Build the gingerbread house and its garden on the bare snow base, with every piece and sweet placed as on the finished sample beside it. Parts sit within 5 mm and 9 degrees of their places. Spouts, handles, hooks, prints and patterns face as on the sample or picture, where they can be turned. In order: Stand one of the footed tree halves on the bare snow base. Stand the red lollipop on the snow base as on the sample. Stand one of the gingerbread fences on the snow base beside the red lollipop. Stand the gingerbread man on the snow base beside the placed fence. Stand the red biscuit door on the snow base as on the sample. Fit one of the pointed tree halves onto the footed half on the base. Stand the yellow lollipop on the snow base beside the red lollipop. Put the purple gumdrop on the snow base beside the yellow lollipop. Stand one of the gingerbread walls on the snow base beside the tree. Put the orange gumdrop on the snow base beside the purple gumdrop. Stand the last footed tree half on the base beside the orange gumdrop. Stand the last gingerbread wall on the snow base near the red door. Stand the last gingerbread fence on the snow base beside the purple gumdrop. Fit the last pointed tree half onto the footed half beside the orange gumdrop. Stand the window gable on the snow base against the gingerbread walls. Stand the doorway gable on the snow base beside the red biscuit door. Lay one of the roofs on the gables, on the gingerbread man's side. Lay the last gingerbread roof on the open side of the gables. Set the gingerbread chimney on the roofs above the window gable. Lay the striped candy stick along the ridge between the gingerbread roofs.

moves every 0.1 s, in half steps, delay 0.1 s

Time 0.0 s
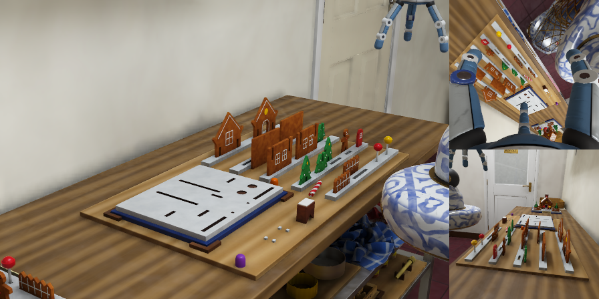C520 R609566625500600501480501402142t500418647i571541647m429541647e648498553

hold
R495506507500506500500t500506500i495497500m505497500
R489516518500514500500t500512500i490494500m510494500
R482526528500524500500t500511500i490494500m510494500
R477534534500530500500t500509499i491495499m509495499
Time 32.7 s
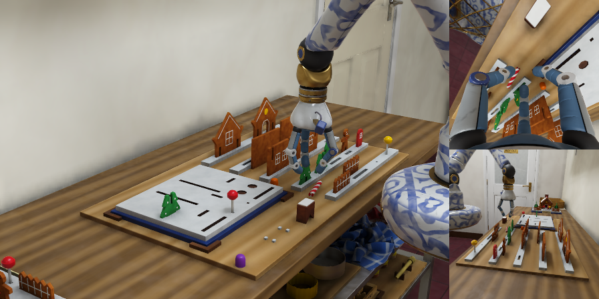C520 R553629589499600500411500546035t500474647i522513647m478513646e578511534

R583520557501520499500
R572518548501518499500
R556514538501514499500e490502534
R532508520e491504517
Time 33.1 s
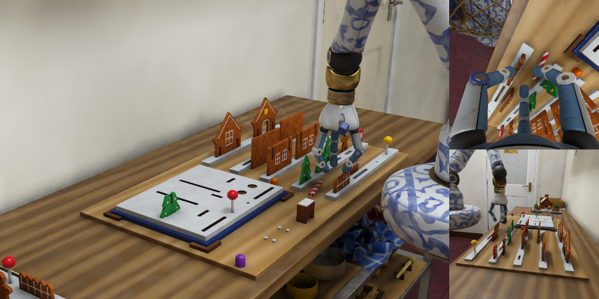C520 R570633599500600500418500557035t500474647i522513647m478513646e578510545

R510502507e494504503
hold
hold
R499514499t500504500i497498500m502499500
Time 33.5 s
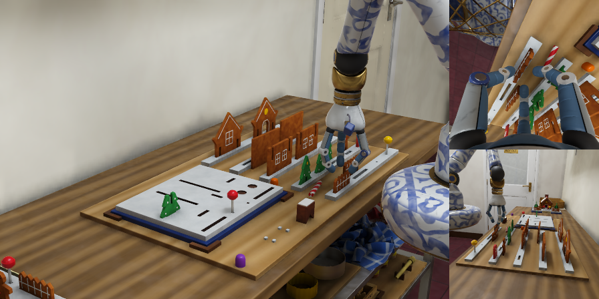C520 R570633600500600500418500557035t500474647i522513647m478513646e577510545

R499528499500498500500t500508500i493496500m506496500
R500536500t500513500i489494500m510494500
R501536499t500509500i490495500m510494500
R501522499t500506500i495497500m505498500
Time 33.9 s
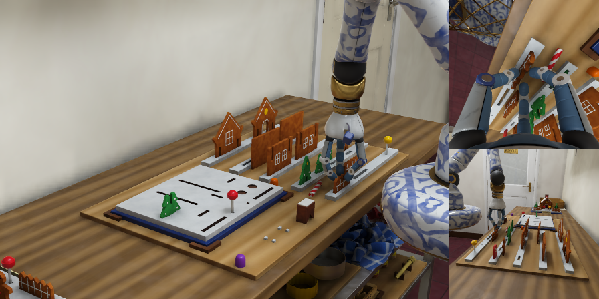C520 R570640599500600500418500557014t500485647i513508647m486508647e572513549

Rt500503500i497498500m504498500
Rt500507497i492495495m507496496
Rt500512494i486491491m513492492
Ri486491491
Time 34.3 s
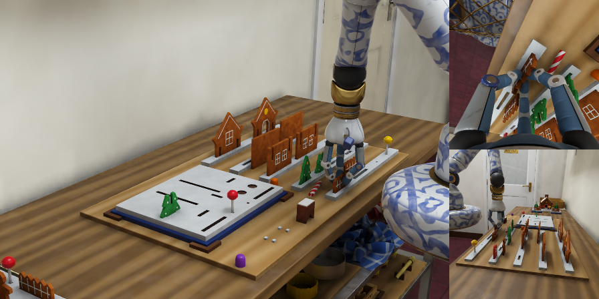C520 R570641599500600500418500557007t500488647i509506646m490507646e572514550

R500498500t500509495i490493494m509494494
R500480500i492493494m508494495
R497460500m507494495
R486454491t500510495i491492494m508494495
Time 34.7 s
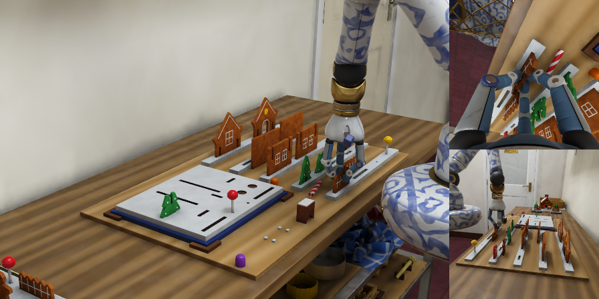C520 R570637599500600500418500557006t500488646i509506645m491506645e575511547

R474456481t500511494i488492492m511493493e523488454
R452458465499500499500i487491491m512492492e519494444
R434458452497500500500t500512493e518500440
R426460443497500500500i486491491m512492492e515504440
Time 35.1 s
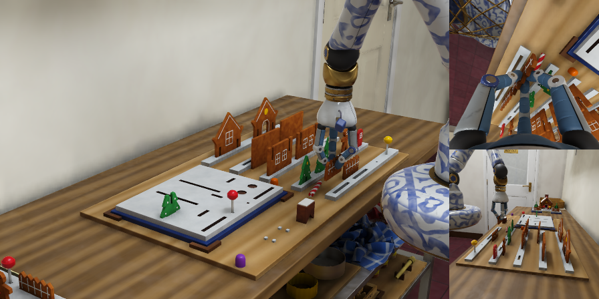C520 R560628592500600500418500557005t500489646i508506645m491506644e580510536

R423460440497500500500t500513493i486490490m513491491e512506445
R422462442497500500500t500514492i484489489m514490490e509508454
R422462442m515490490e507510461
R422464442497500500500t500515492e503512465
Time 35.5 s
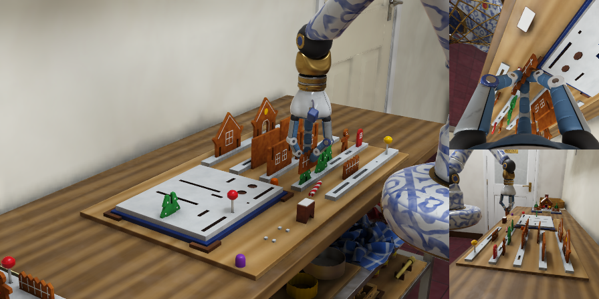C520 R544619580501600499418501557004t500489646i507506645m492506644e582512525

R422464442496500501500e497514470
R422464442e493516474
R422464442496500501500e488518478
R420470443
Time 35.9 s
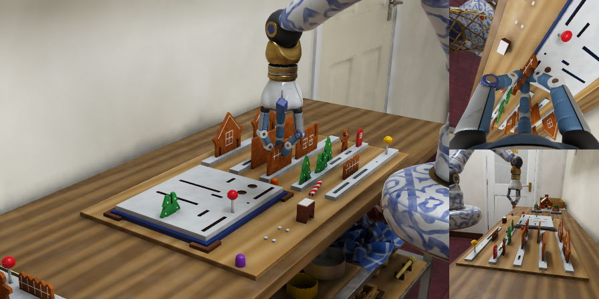C520 R527611567501600497418502557004t500489646i507506645m492506644e581515519

R419478441t500514492i486489489m513490491
R418492440496500501500
R418506440
R423530446e455550487
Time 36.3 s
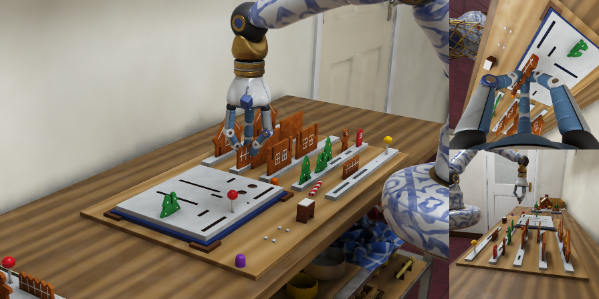C520 R509609555501600495418503557004t500489646i507506644m492506644e574522516

R433552451e454556485
R449576463497500503500e456556491
R464588476e462552494
R479584489i486488490e469544496
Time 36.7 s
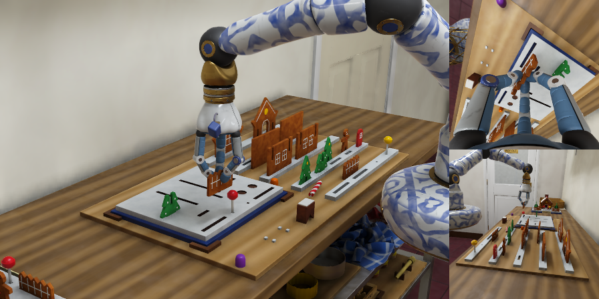C520 R497624546501600494418504557004t500489646i507506644m492506644e565534513

R490570495
R497540500
R501514501
hold
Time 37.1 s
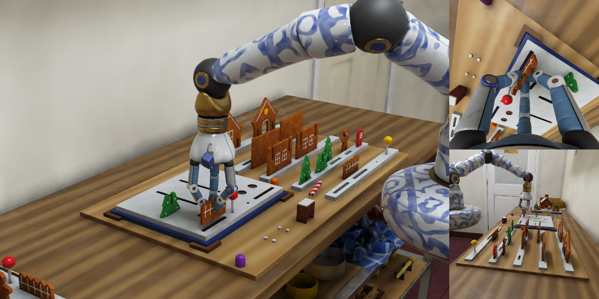C520 R496633545500600494418503557004t500489646i507506645m492506644e562539513

Ri487488490m512490492
hold
R500502497497500500500
R502504493
